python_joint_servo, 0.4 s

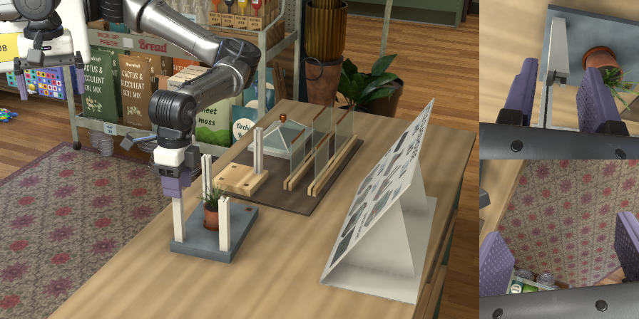R joints 102 8 -86 83 -79 97 -104, 516 50 390, 0 0 -100, 0 -100 0, 94. L joints 64 44 -68 93 72 -94 98, 559 269 160, 0 0 -100, -81 59 0, 38. Torso joints 597. Base. Camera 1707 65 840, -85 25 -47, 29 96 -1
right.servo_j([1.785, 0.139, -1.503, 1.440, -1.373, 1.692, -1.819])
right.gripper.move(0.094)
left.servo_j([1.119, 0.771, -1.184, 1.616, 1.255, -1.642, 1.711])
left.gripper.move(0.038)
torso.move(0.597)
base.move(0.000, 0.000, 0.000)

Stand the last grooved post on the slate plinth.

left.servo_j([1.114, 0.975, -1.152, 1.811, 1.334, -1.656, 1.361])
left.gripper.move(0.042)
